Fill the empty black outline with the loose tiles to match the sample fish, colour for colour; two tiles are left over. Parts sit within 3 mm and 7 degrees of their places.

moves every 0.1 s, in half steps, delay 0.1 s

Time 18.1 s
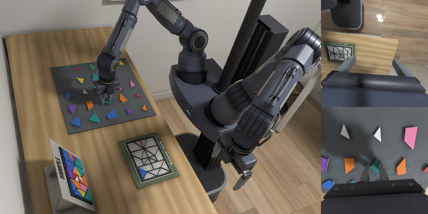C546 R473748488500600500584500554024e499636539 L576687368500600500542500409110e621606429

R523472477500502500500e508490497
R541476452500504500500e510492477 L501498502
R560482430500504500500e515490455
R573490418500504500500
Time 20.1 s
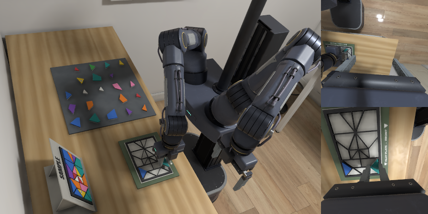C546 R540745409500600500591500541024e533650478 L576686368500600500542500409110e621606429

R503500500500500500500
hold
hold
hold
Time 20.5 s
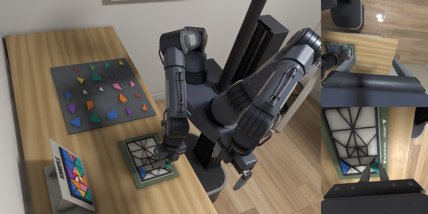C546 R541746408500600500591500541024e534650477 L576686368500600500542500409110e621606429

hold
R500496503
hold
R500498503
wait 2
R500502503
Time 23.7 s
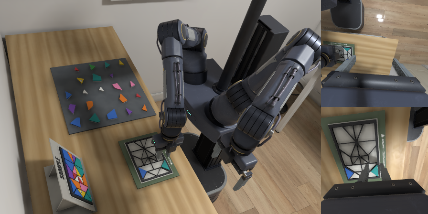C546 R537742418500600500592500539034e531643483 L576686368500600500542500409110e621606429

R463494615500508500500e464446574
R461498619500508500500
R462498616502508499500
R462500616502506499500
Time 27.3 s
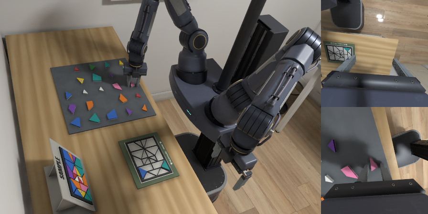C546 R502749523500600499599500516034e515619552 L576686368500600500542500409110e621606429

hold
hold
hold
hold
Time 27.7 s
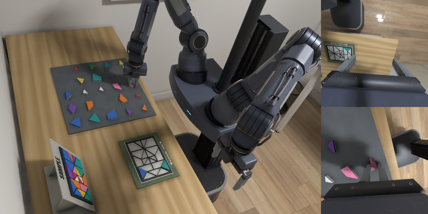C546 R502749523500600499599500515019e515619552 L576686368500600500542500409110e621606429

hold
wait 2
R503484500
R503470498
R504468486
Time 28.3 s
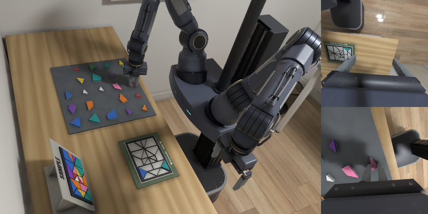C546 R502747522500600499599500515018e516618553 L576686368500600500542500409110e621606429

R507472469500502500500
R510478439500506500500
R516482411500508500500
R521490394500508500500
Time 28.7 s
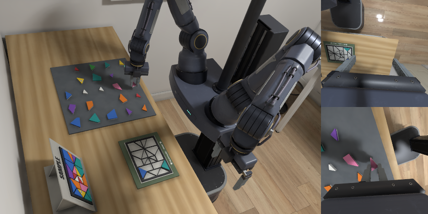C546 R504742512500600500599500512018e519616552 L576686368500600500542500409110e621606429

R522496386500510500500
R523498383500510500500
R524498382500512500500
R524498382497512500500
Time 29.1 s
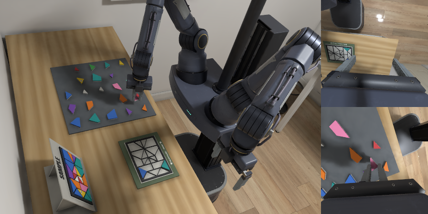C546 R508741487500600501600500504018e517618534 L576686368500600500542500409110e621606429

R523500383497510500500
R523500383498510501500
R524500382500510500500
R524504382500510500500
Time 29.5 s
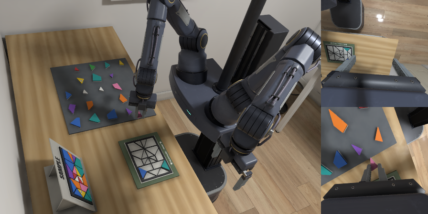C546 R513741460500600500600500496018e518624516 L576686368500600500542500409110e621606429

R521508384498510501500
R522510386498510501500e513554423
R522512389497510500500e516558426
R519512398497510500500e522556431
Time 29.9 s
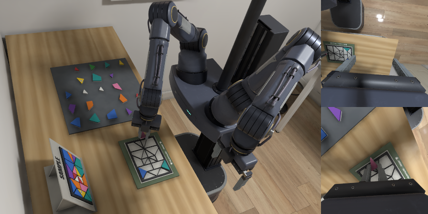C546 R518743434500600501599500488018e521634498 L576686368500600500542500409110e621606429

R516510416498508501500e521552443
R509508447e514538463
R505506473
hold
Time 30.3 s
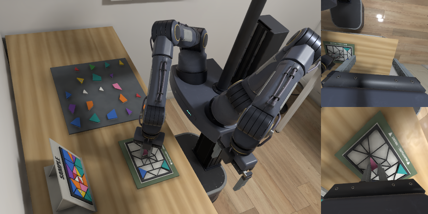C546 R521745418500600500599500483018e526645485 L576687368500600500542500409110e621606429

hold
R500498503
hold
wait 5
R500502503
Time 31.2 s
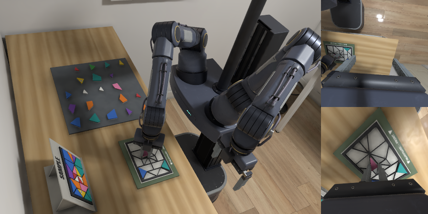C546 R521746417500600500599500484018e526646484 L576686368500600500542500409110e621606429

R500506503
R500506503
R501506502
R502506503
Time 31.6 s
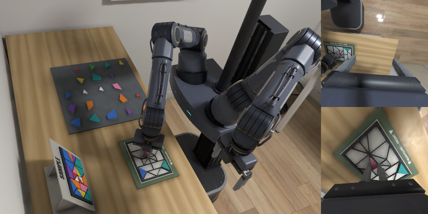C546 R521747417500600500599500484018e526646484 L576686368500600500542500409110e621606429

R502504503
hold
R500502503
hold
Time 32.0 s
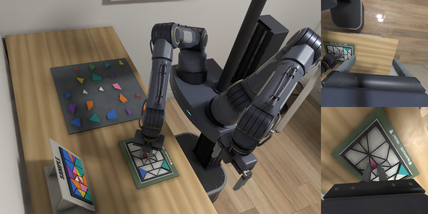C546 R521748418500600500599500484018e526647484 L576686368500600500542500409110e621606429

hold
R501498502
hold
R501498502500500500510
R502498503500500500507
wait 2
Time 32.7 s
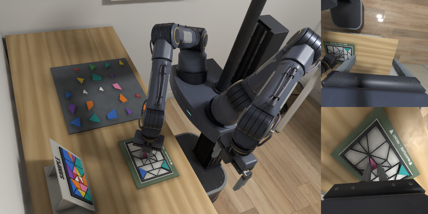C546 R521748418500600500599500484018e526647484 L576686368500600500542500409110e621606429

hold
hold
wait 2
R500486503
R498474504
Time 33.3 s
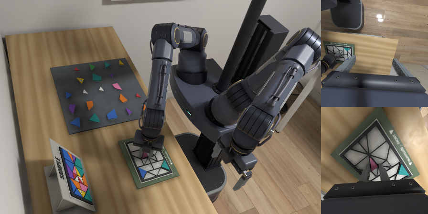C546 R521748418500600500599500484025e526647484 L576686368500600500542500409110e621606429

R491470512500498500500
R479472524500496500515
R455478546500490500500
R435484566500484500500
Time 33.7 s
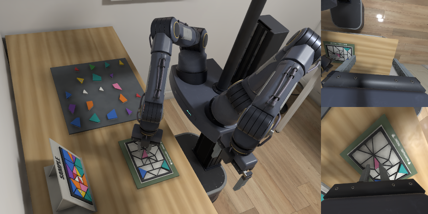C546 R517742421500600500599500486025e525643487 L576686368500600500542500409110e621606429

R422490579500482500500
R417494583500482500500
R416498587500480500500
R419498584500480500500
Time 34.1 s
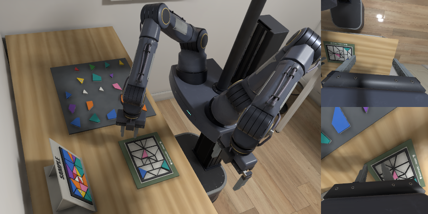C546 R500741438500600500600500500040e515638500 L576686368500600500542500409110e621606429

R416498587500480500500
R416500584500480500500
R414504585500480500500
R417508585500480500500
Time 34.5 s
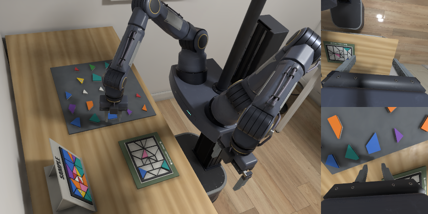C546 R481741457500600500599500516040e506637515 L576686368500600500542500409110e621606429

R417510585501482502500
R419510581501482502500
R425510576500482500500
R438510564500486500500
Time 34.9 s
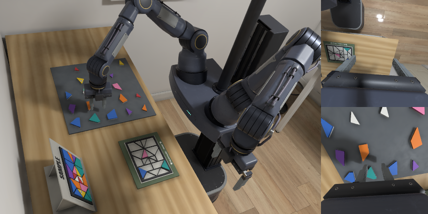C546 R463743475500600500595500530040e499640528 L576686368500600500542500409110e621606429

R461508541498490501500
R480506520
R493502508
hold
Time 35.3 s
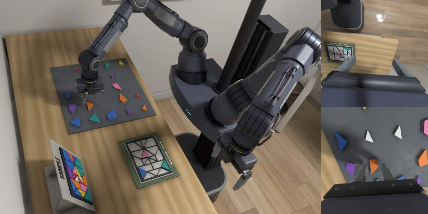C546 R456745482500600499593500536040e495643534 L576686368500600500542500409110e621606429

hold
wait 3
R503498500
hold
hold
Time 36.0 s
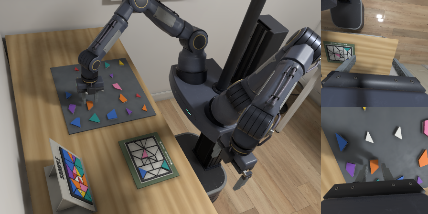C546 R456745482500600499593500535040e495643534 L576686368500600500542500409110e621606429

hold
R503506500
R502514499
R500516500
R501514502
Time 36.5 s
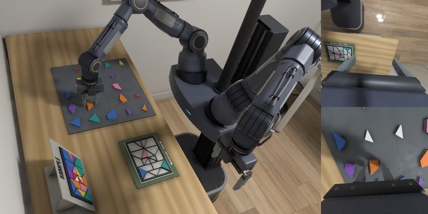C546 R456747482500600500593500536040e495644534 L576686368500600500542500409110e621606429

R501508502
R501504502
hold
hold
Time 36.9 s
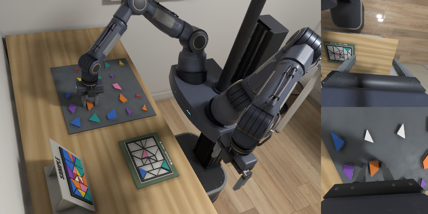C546 R456749482500600499594500535040e494645533 L576686368500600500542500409110e621606429

R501500502500500500476
hold
hold
hold
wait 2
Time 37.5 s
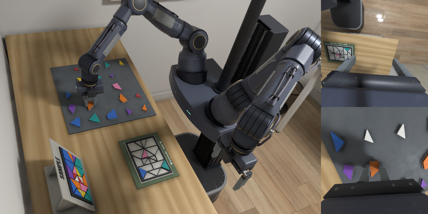C546 R456749482500600500594500535025e494645533 L576686368500600500542500409110e621606429

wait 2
R501484502
R504470499
R513466490500506500500
R524470476500516500500
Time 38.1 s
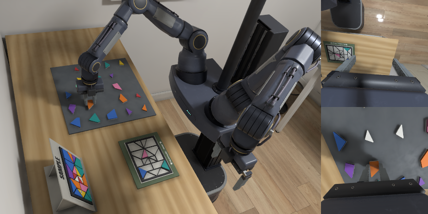C546 R456746482500600499594500535025e495643534 L576686368500600500542500409110e621606429

R549476449500530500500
R569482426500542500500e525484447
R580488411502550499500e529488434
R590494404502556499500e535492422
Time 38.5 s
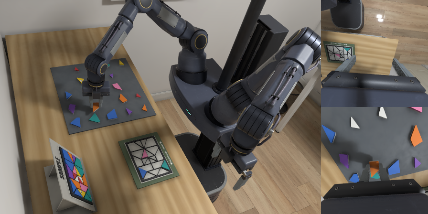C546 R465741471500600499599500515025e500639527 L576686368500600500542500409110e621606429

R590498404500556500500
R591500403498556501500
R591500403500556500500
R592500400499558498500
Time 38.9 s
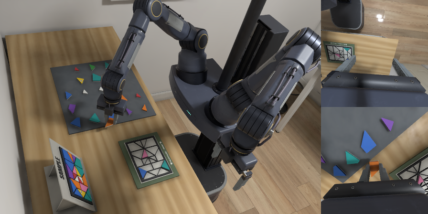C546 R485741449500600500596500473025e509637509 L576686368500600500542500409110e621606429

R590502401497558500500
R588506405498556501500
R588510405500556500500
R588512405500556500500
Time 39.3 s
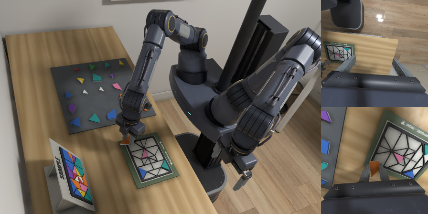C546 R504742427500600500576500435025e522641491 L576686368500600500542500409110e621606429

R577512417498550501500
R567512430497542500500
R544510455497528500500
R523506477500514500500
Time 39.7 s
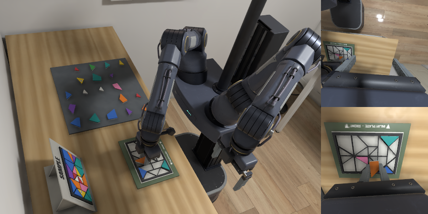C546 R521745408500600500546500411025e535650477 L576686368500600500542500409110e621606429

R508500494
R503498500
hold
hold
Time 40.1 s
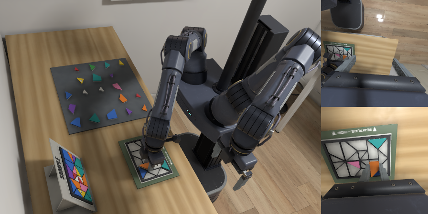C546 R524746405500600500541500409025e538653474 L576686368500600500542500409110e621606429

hold
hold
R501498504
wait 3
R500502503
R500506503
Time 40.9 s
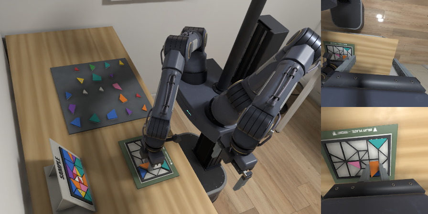C546 R524746405500600500541500409025e538653474 L576686368500600500542500409110e621606429

R500508503
R501506502
R501506502
R501504502
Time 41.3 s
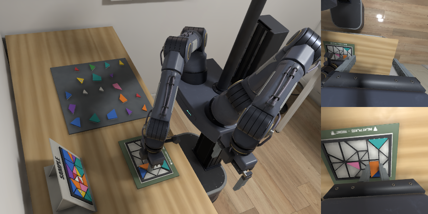C546 R524747405500600500541500409025e538654474 L576686368500600500542500409110e621606429

R500502503
hold
hold
R502498503
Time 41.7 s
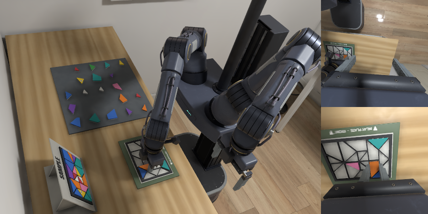C546 R524748405500600500541500409025e538654474 L576686368500600500542500409110e621606429

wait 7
R504498502500502500510
R504498502500502500506
hold
R502498503
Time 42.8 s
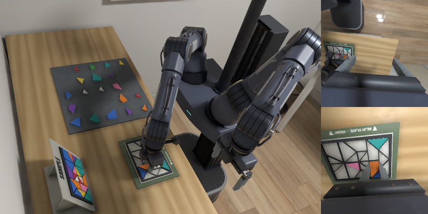C546 R524748405499600500540501408025e538654474 L576686368500600500542500409110e621606429

hold
hold
hold
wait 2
R501486502
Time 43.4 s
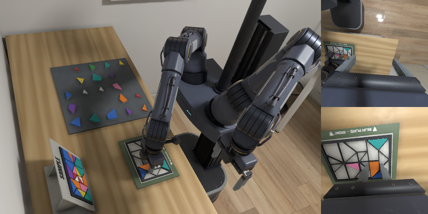C546 R524748405500600500540501408031e538654474 L576686368500600500542500409110e621606429

R498472504500498500500
R489468511499494498500
R476476524500490500509
R448478544500482500500
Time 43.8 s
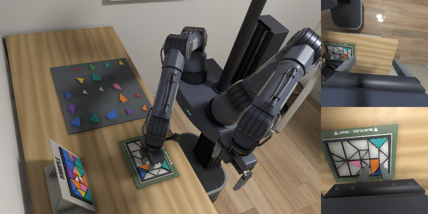C546 R523744406500600500542500409031e537651475 L576686368500600500542500409110e621606429

R426484561500472500500
R410490573500466500500
R405494580500464500500
R403496581500464500500
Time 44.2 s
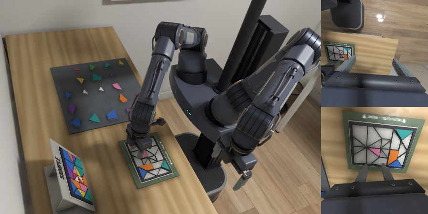C546 R508741418500600500559500419040e527645484 L576686368500600500542500409110e621606429

R403498581500464500500
R401500581500464500500
R402498579500464500500e440506563
R402498582500464500500
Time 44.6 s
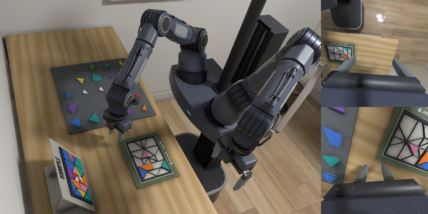C546 R487741435500600500579500438040e514642497 L576686368500600500542500409110e621606429

R401500581500462500500
R404504578501462502500
R401506581500464503500
R404510578498464501500
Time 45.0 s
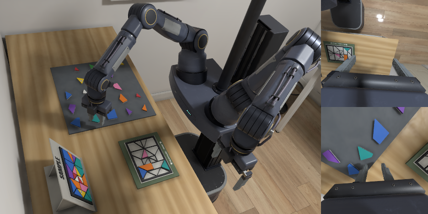C546 R465741453500600500593500463040e502645511 L576686368500600500542500409110e621606429

R405512580500464500500
R414512572500468500500
R429510558500472500500
R452508540501482502500
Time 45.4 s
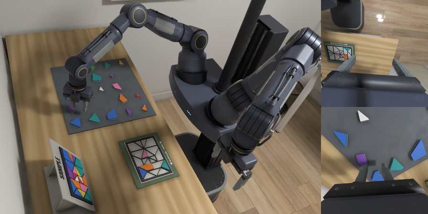C546 R444744469501600500599499488040e494652521 L576686368500600500542500409110e621606429

R478506520501492502500
R493500508
hold
R501498502498500501500
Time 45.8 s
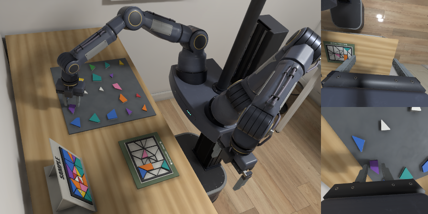C546 R437745475500600500600500497040e492656523 L576686368500600500542500409110e622606429

hold
hold
hold
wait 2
R502498499
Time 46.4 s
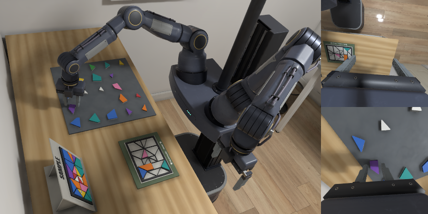C546 R437745475500600500600500497040e492656523 L576686368500600500542500409110e621606429

hold
hold
hold
R500506500500498500500
R499514498
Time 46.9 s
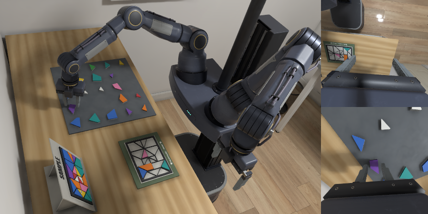C546 R437745474500600500600500497040e492656523 L576686368500600500542500409110e621606429

R500516500
R501514502
R501508502
R501504502
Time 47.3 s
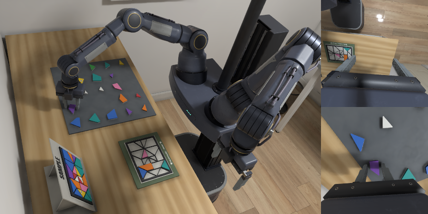C546 R437748474500600500600500498040e491658522 L576686368500600500542500409110e621606429

hold
hold
R501498502500498500476
hold
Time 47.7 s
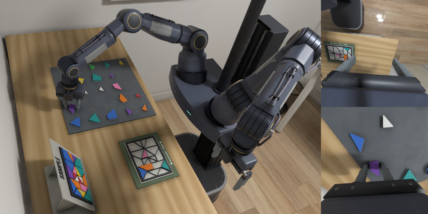C546 R437749474500600500600500498040e491659522 L576686368500600500542500409110e622606429

R501500502500500500500
hold
hold
hold
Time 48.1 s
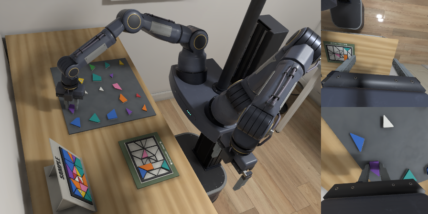C546 R437749474500600500600500499026e491659522 L576686368500600500542500409110e622606429

hold
hold
R501484502
R504470499500502500500
R514464492500512500500
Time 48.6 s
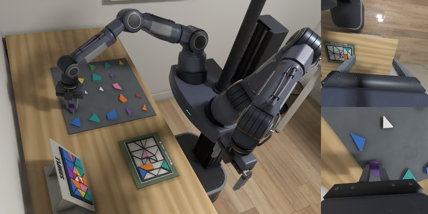C546 R437747474500600500600500498025e491659522 L576686368500600500542500409110e621606429

R525470483500524500500
R547476466500546500500
R568482447500566500500
R583488435500580500500
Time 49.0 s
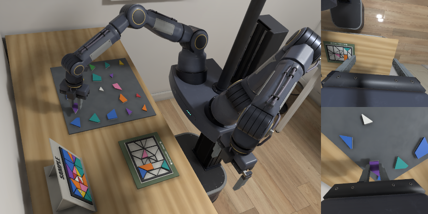C546 R445742468500600500596500472025e494652520 L576686368500600500542500409110e622606429

R588494434500586500500
R589498432499588498500
R588498431499588498500
R590498430500588500500
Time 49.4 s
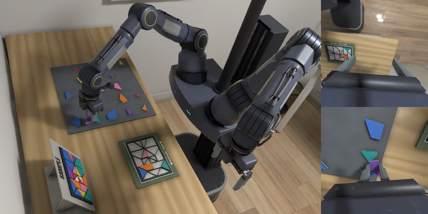C546 R463741452500600500560500420025e504644509 L576686368500600500542500409110e621606429

R592500430500590500500
R592500430500592500500
R588500434500588500500
R588502431500588500500
